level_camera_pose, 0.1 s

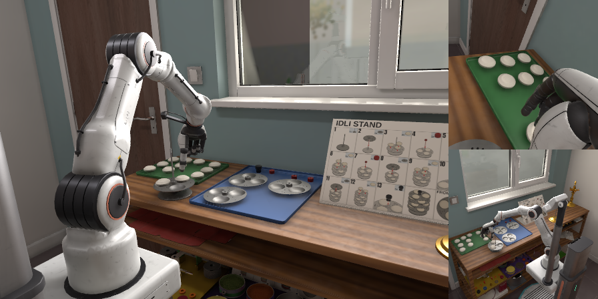R -193 401 1341, -22 97 -3, -7 1 100, 43, tips 22 22 177, 22 111 178, 9 62 105, -14 57 94, -30 56 84. Base. Camera 1312, -1 25 97, 100 6 0
R452600585478597497493501600043t500500500i500500500m500500500r500500500l500500500 B500500500

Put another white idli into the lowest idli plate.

R443601596479598500498500600043t500501500m500500499
